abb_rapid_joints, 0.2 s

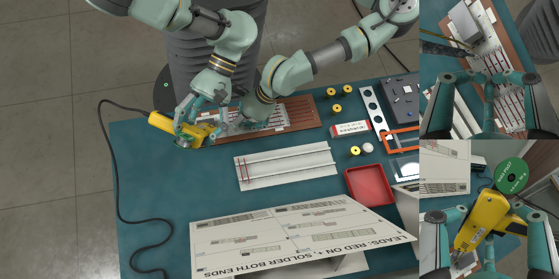R joints 118 2 -128 116 -146 114 23, 525 -121 199, 63 -53 -57, -65 -76 0, 63, tips 0 -42 146, 33 19 146, -34 20 146. L joints 85 28 -105 109 -115 65 -117, 444 23 25, 0 -34 -94, -100 0 0, 13, tips 0 15 133, 12 -7 132, -12 -7 133. Torso joints 338. Base. Camera 859 -129 951, -38 5 -92, 18 98 -2
T_ROB_R: MoveAbsJ [118.5,2.2,-128.1,116.0,-145.7,114.1,23.2], vmax, fine, tool0;
T_ROB_R: g_MoveTo 63.4;
T_ROB_R: Set_thumb [0.0,-41.5,146.1];
T_ROB_R: Set_index [33.2,18.5,146.4];
T_ROB_R: Set_middle [-34.1,20.1,145.8];
T_ROB_L: MoveAbsJ [85.0,28.3,-104.8,108.6,-114.5,65.0,-116.9], vmax, fine, tool0;
T_ROB_L: g_MoveTo 12.7;
T_ROB_L: Set_thumb [0.0,14.6,133.1];
T_ROB_L: Set_index [12.5,-6.8,132.1];
T_ROB_L: Set_middle [-12.2,-7.3,132.9];
Set_torso [338.1];
Set_base [0.0,0.0,0.0];

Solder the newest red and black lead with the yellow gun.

T_ROB_R: MoveAbsJ [118.2,2.1,-128.4,115.8,-145.9,114.0,23.2], vmax, fine, tool0;
T_ROB_R: g_MoveTo 48.7;
T_ROB_R: Set_thumb [1.0,-12.5,137.0];
T_ROB_R: Set_index [5.1,-10.4,129.4];
T_ROB_R: Set_middle [-18.9,11.0,141.7];
T_ROB_L: MoveAbsJ [85.4,28.8,-104.6,109.1,-114.5,65.6,-115.7], vmax, fine, tool0;
T_ROB_L: Set_thumb [0.0,15.2,133.3];
T_ROB_L: Set_index [12.6,-6.8,132.2];
T_ROB_L: Set_middle [-12.1,-7.4,133.0];
